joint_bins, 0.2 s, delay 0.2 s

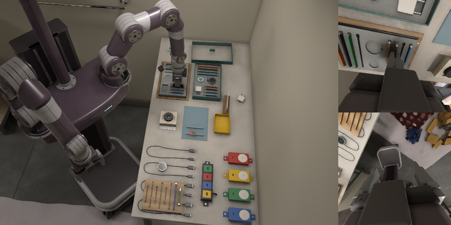R joints -10 -2 35 119 1 29 9, 320 -135 1053, 0 0 -100, 0 -100 0, 94. L joints 78 35 40 99 0 6 -35, 124 506 870, 0 0 -100, 68 -74 0, 3. Torso joints 799. Base. Camera 853 -194 2146, -41 36 -84, 66 75 0

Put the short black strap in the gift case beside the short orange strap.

128 128 128 128 128 128 128 255 128 131 129 126 128 127 128 0 128 128 128 128
